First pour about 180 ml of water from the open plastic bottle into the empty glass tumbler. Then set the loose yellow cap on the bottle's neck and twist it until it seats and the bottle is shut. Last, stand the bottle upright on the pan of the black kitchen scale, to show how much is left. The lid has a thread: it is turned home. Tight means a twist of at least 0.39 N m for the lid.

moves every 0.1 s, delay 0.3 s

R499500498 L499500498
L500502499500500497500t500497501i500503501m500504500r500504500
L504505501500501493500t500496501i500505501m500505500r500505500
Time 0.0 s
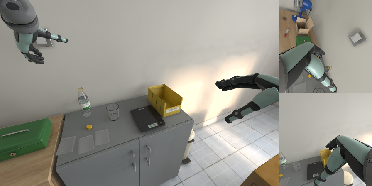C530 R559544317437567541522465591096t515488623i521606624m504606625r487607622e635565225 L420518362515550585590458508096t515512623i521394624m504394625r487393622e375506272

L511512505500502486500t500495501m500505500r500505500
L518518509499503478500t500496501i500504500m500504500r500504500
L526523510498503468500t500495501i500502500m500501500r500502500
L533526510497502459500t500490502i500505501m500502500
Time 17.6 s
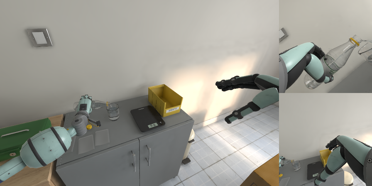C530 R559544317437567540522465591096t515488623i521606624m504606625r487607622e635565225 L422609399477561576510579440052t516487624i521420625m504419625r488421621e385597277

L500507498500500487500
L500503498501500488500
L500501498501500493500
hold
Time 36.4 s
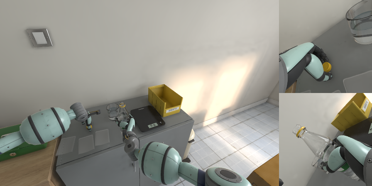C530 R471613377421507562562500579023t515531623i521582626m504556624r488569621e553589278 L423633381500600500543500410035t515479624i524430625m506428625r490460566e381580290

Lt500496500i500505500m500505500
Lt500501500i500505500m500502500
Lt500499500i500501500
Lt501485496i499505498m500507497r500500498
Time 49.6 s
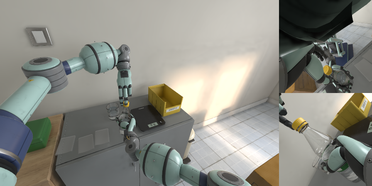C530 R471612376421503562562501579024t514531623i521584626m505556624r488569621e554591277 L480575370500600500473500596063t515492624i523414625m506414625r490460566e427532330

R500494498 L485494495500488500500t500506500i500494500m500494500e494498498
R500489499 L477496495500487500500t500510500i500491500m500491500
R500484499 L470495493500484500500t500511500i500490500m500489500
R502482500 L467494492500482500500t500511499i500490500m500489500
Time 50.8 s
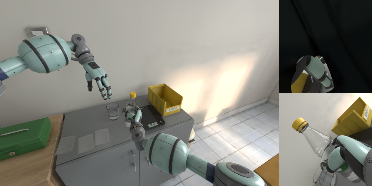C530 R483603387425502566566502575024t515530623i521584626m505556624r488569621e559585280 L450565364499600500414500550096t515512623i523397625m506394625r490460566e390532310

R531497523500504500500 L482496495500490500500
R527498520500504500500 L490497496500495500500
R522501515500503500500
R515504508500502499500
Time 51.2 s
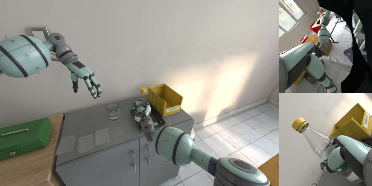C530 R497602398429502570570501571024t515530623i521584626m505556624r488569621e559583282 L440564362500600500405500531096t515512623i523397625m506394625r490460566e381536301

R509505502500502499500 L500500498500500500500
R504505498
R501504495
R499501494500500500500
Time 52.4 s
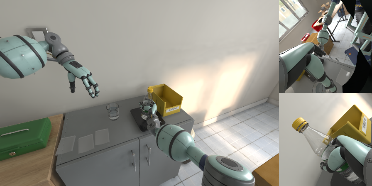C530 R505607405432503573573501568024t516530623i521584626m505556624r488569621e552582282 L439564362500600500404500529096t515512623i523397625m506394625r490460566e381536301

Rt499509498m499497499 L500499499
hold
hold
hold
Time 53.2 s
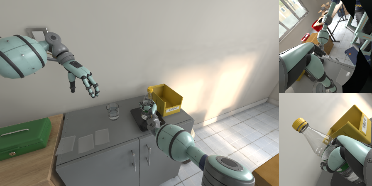C530 R504607405432504573573500568024t515531623i521584626m504556624r488569621e552582282 L439564362500600500404500529096t515512623i523397625m506394625r490460566e381536301

R498499494499500497500
R498499495499500498500t500506499i500499500
R499498494500500499500t500502500i500499500m500499500
R501498493t500499500i500501500m500501500
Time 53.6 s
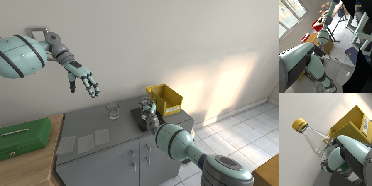C530 R503608406432508573573498568024t515531623i521584626m504556624r488569621e551581283 L439564362500600500404500529096t515512623i523397625m506394625r490460566e381536301

Rr500501500
Ri500502500m500501500r500502500
Rt500501500
Rt500499500i500503500m500503500r500504500
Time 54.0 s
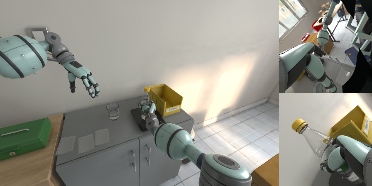C530 R503608406432510573573497568029t515527623i521585626m504558625r488570621e550581283 L439564362500600500404500529096t515512623i523397625m506394625r490460566e381536301

Rt500492501i500508500m500509500r500507500
Rt500485500i500514499m500516499r500511501
Rt500479500i500514499m500523499r500512501
Rt500479500i500514498m500519501r500512501 L500499498
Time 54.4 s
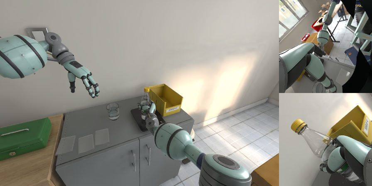C530 R503609406432510573573497568040t515522624i521591626m504564625r488575621e550581282 L439564362500600500404500529096t515512623i523397625m506394625r490460566e381536301

Rt500486500m500519501r500512500
Rt500491501i500503499m500515501r500512500
Rt500493501m500514500r500512500
Rt500491500m500512500r500510500
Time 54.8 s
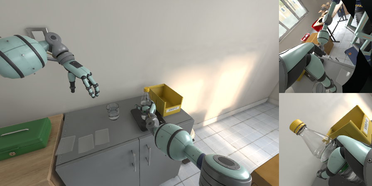C530 R503609406432509573573498568080t515501624i521606624m504586625r488589622e550581282 L439564362500600500404500529096t515512623i523397625m506394625r490460566e381536301

Rt500491499m500511500r500508500
Rt500493498r500507500
Rt500495498
Ri500502499
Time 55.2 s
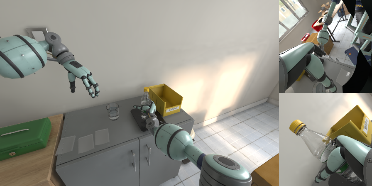C530 R503609406432509573573498568096t515490624i521605625m504605626r488603622e550581282 L439564362500600500404500529096t515512623i523397625m506394625r490460566e381536301

hold
Rt500500501i500503499
Rt500501501
hold
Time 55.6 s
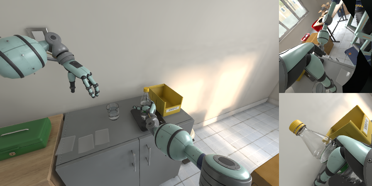C530 R503609406432509573573498568096t515486622i521603625m504607626r488607622e550581282 L439564362500600500404500529096t515512623i523397625m506394625r490460566e381536301

Rt500503501
hold
R501496493t501502501
Ri500499501
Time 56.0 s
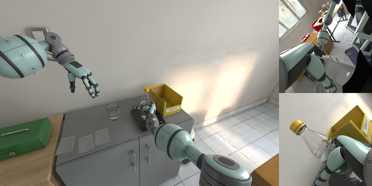C530 R503609406432509573573498568096t515487623i521607624m504607626r488607622e550581282 L439564362500600500404500529096t515512623i523397625m506394625r490460566e381536301

R501496492
R501496492
R502496493
R501496493t500499500
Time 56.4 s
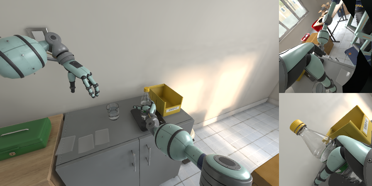C530 R503609405432509573573497568096t516489623i521606624m504607626r488607622e551582282 L439564362500600500404500529096t515512623i523397625m506394625r490460566e381536301

R501496493t499499500
R501496493
R502496493
R503496492
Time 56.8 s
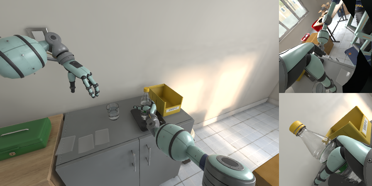C530 R504609405432509573573498568096t516488623i521606624m504607626r488607622e553582282 L439564362500600500404500529096t515512623i523397625m506394625r490460566e381536301

R503496492
R503497492500500500500
R503497492
R503497492
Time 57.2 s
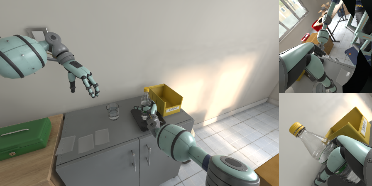C530 R505608404432509573573498568096t515488623i521606624m504607626r488607622e555582282 L439564362500600500404500529096t515512623i523397625m506394625r490460566e381536301

R503497492
R504497491
R504497491500500500500
R504497491
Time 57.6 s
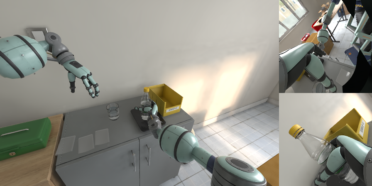C530 R506609402432509573573498568096t515488623i521606624m504607626r488607622e559583282 L439564362500600500404500529096t515512623i523397625m506394625r490460566e381536301

R506497491
R506497490500500500500
R509497488
R512496485
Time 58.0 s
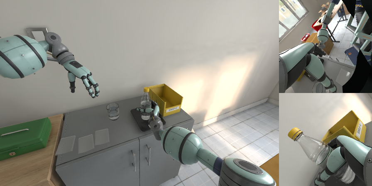C530 R508608400432510573573498568096t515488623i521606624m504607626r488607622e564584281 L439564362500600500404500529096t515512623i523397625m506394625r490460566e381536301

R518493479e526496496
R522491473e535487496
R528490467e542483493
R532489463e545480489
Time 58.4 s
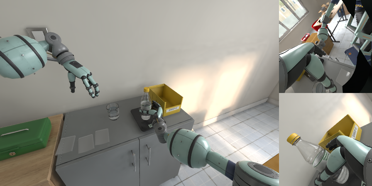C530 R514608394432510573573498568096t515488623i521606624m504607626r488607622e575583278 L439564362500600500404500529096t515512623i523397625m506394625r490460566e381536301

R534488462e543473489
R533488463e538474487
R527490469e529484486
R519493477
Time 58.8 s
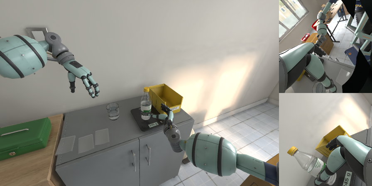C530 R529603378433510573573498568096t515488623i521606624m504607626r488607622e596573274 L439563362500600500404500529096t515512623i523397625m506394625r490460566e381536301

R509496488
R502498496
hold
hold
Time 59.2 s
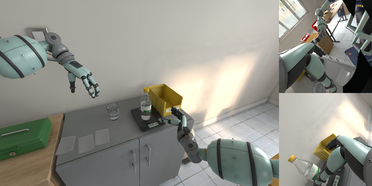C530 R536601370433510573573498568096t515488623i521606624m504607626r488607622e607568268 L439564362500600500404500529096t515512623i523397625m506394625r490460566e381536301

hold
hold
R499499498
hold
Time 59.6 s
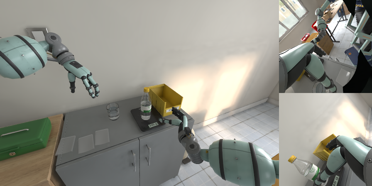C530 R536601370432510573573497568096t515488623i521606624m504607626r488607622e607568268 L439564362500600500404500529096t515512623i523397625m506394625r490460566e381536301

hold
hold
hold
hold
